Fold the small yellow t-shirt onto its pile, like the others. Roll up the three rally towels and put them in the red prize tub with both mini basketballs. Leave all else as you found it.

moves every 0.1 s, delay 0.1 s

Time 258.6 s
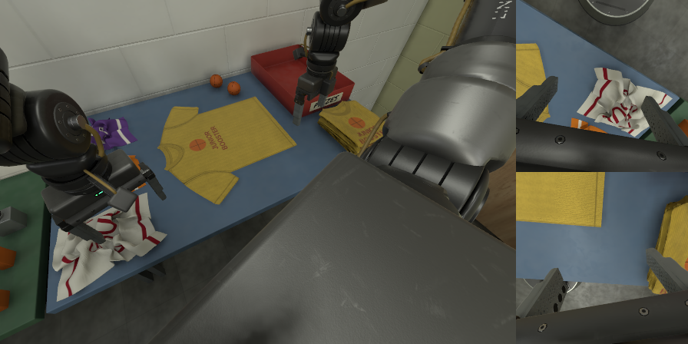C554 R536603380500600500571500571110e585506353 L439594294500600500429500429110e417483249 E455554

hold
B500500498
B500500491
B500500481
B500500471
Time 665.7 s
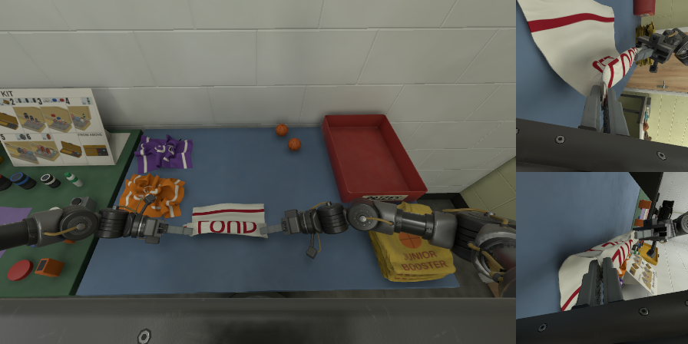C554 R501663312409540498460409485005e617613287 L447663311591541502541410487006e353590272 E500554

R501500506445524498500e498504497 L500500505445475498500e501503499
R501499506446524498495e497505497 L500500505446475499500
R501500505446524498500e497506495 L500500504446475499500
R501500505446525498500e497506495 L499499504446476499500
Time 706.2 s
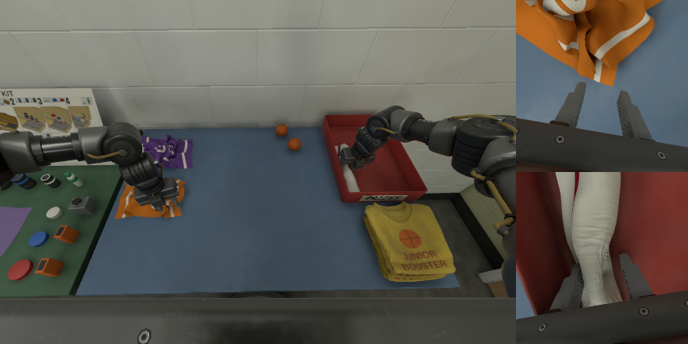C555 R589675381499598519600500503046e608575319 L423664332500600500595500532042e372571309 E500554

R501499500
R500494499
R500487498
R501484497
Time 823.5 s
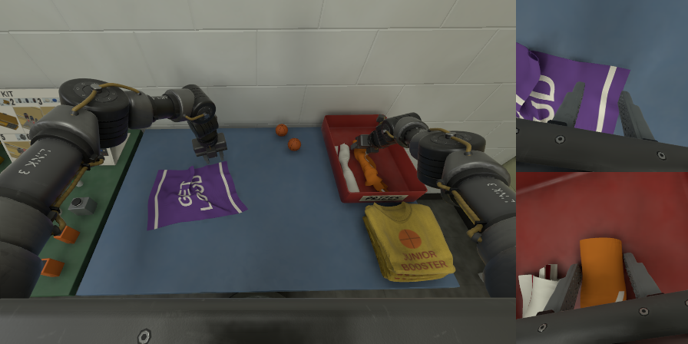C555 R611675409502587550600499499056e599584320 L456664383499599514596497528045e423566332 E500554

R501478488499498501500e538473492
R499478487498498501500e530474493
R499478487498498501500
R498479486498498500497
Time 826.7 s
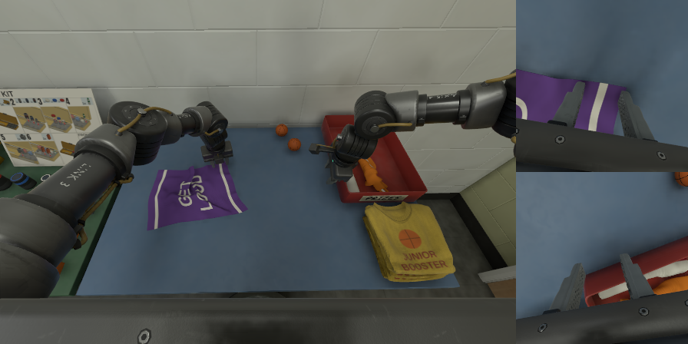C554 R553648353500597523491477597044e603552325 L459677389495598519596500527045e436577331 E500554

R451507488498463492500 L500501500500500500490
R451508487498462492500 L500501500500500500494
R452508488498463493500 L500501500500500500490
R452508488498463493500
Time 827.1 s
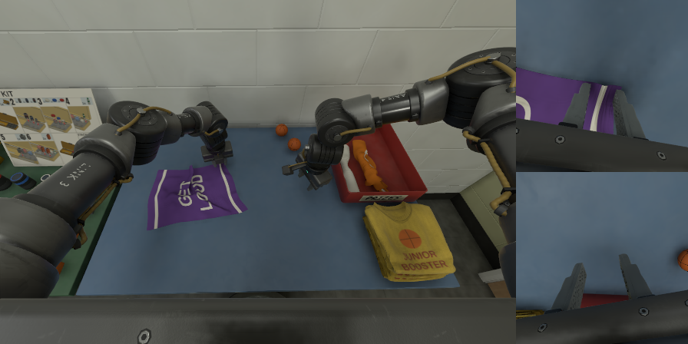C554 R534652348500598520442484580044e583553331 L459678388495598519596500527026e436577330 E500554

R453507488498463493500e450500508 L500501500500500500493
R451507487498462493500e446499505
R452507488498462494500e449498502 L499501500500500500494
R451508487498462494500
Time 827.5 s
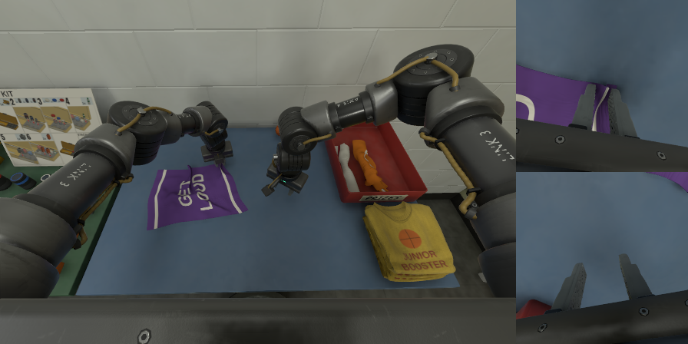C555 R514655343500599516409493540044e562553334 L459678388495598519596500527013e436577330 E500554

R454508488498464495500 L500501500500500500495
R461509491498469496500
R471510495498475498500 L500501500500500500495
R475512497497478499500
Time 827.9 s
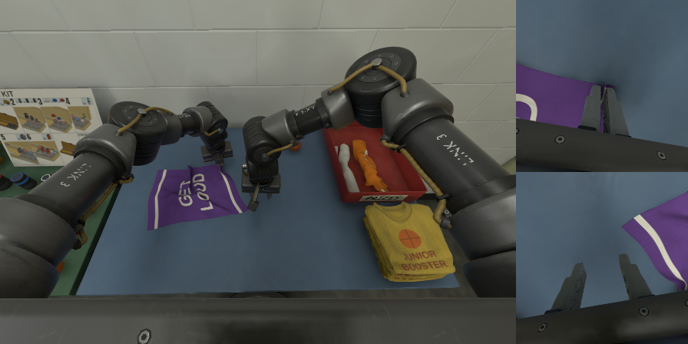C554 R497659339500599513400501494044e546555332 L459678389495598519596500527003e436577330 E500554

R476512497497479499500e480512495
R476512497498479499500e483517495
R476512497499479500500e486520495
R476512497498479500500e485519494
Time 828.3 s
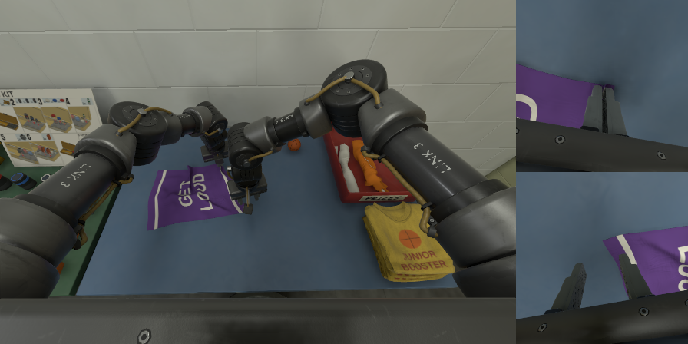C554 R487663337498600509406501465044e539561330 L459677389495598519596500527003e436577331 E500554

R478511498498480500500e484516493
R485507498499487500500e489511495
hold
hold
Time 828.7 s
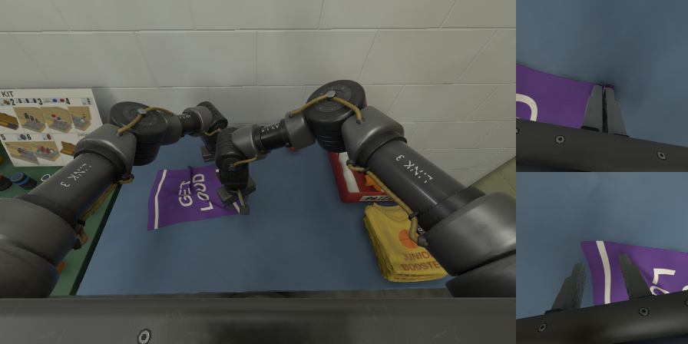C554 R480667336496600507416501445044e534566328 L459678389495598519596500527003e436577330 E500554

R501500501500500500500
hold
hold
R500506500499502499500
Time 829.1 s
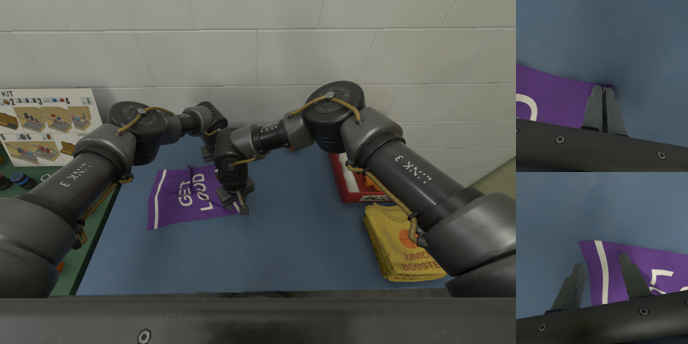C554 R480667337496600507417501445044e534565328 L459678389495598519596500527003e436577330 E500554

R500512501498505499500e497515497
R499515501497506499500e497520495
R499515501496506499500e497521494
R499515501496506498500e492516493
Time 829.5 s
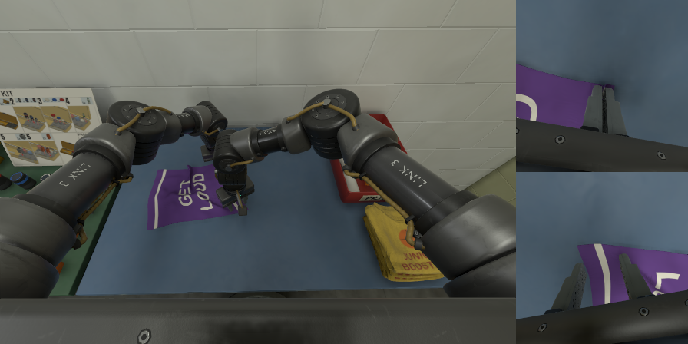C555 R480671337498600504413500450044e533572326 L459678389495598519596500527003e436577330 E500554

R499516500497506498500
R499512501
R500509501
R500507501
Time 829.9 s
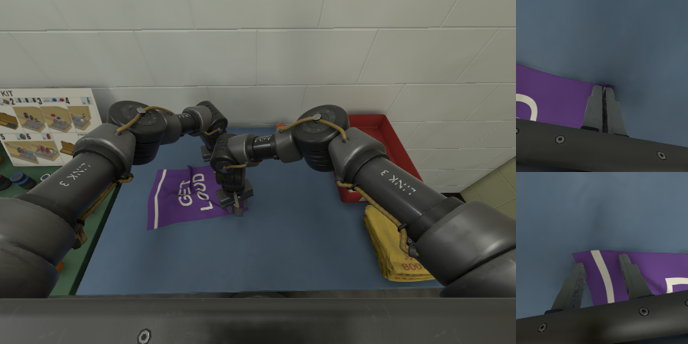C554 R480677337500600500410500456044e530576324 L459677389495598519596500527003e436577330 E500554

R500505500
hold
R500502500499500500493
L500501500
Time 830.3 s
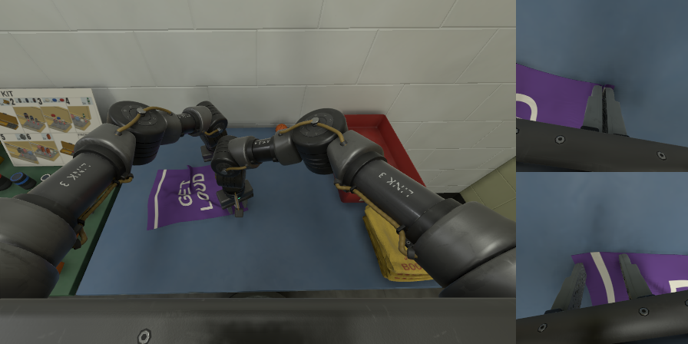C554 R480678337500600501410500456044e530577324 L459677389495598519596500527003e436577331 E500554

R500502500500500500490
R500502500500500500494
R500502500500500500490
hold
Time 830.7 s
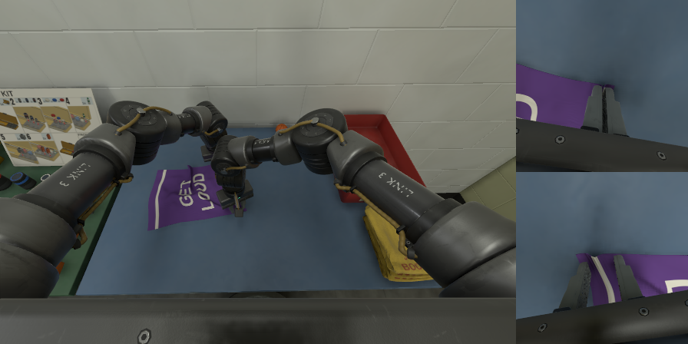C554 R480678338500600500410500456026e530577324 L459677389495598519596500527003e436577331 E500554

R500502499500499500494
hold
R501502500500499500494
hold
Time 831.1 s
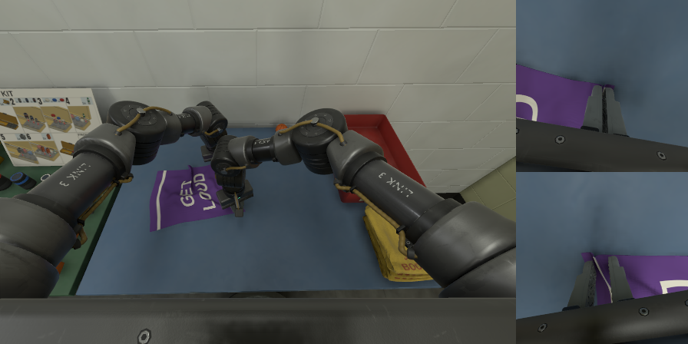C554 R479678337500600500411500455013e530577324 L459677389495598519596500527003e436577330 E500554

R501502500500500500495
hold
R500502500500500500495
hold
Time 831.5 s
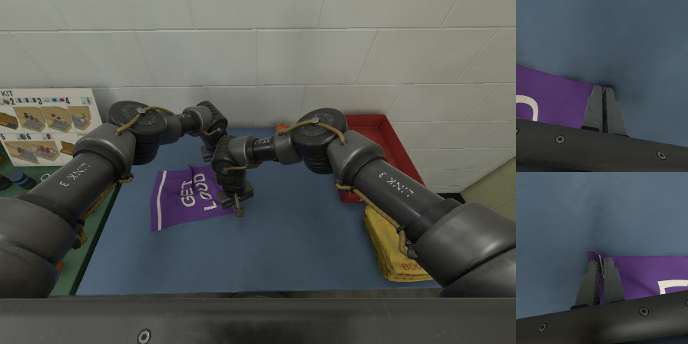C554 R480678337500600500411500455003e530577324 L459677389495598519596500527003e436577331 E500554

hold
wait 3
R501497499502499500500 L499497499
R503491499504499500500 L499492498500498499500
R504487500504498500500 L497487498500497498500
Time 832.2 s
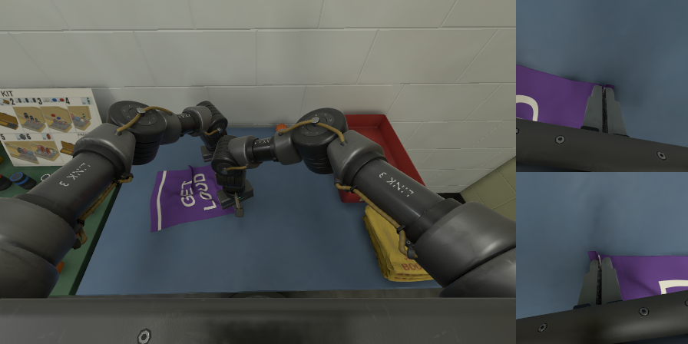C555 R480677337500600502411501454003e531575325 L459677388495598519596500527003e434575331 E500554

R505485500504497500500 L497485497500496498500
R506485501504496500500 L497484496500496498500
R506484501504496499500 L497484496499495498500
R507483503503495499500 L496483497499493497500
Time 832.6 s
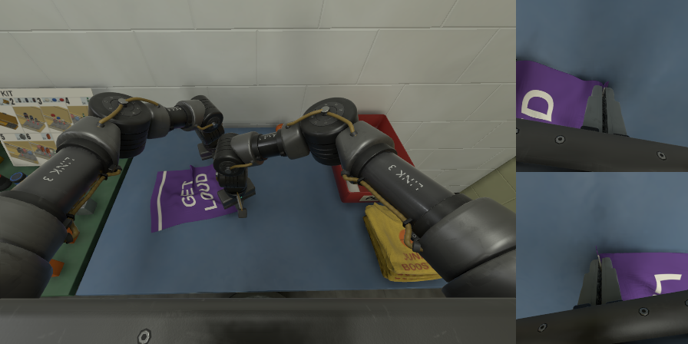C554 R482671337499600508413503451003e535570327 L458671387497598519595497532003e428571332 E500554

R508482503502494499500 L494482496498492497500
R510480505502492499500 L493479495498490497500
R511478506502490499500 L493478494497488497500
R512476508502489499500 L492476493498486497500
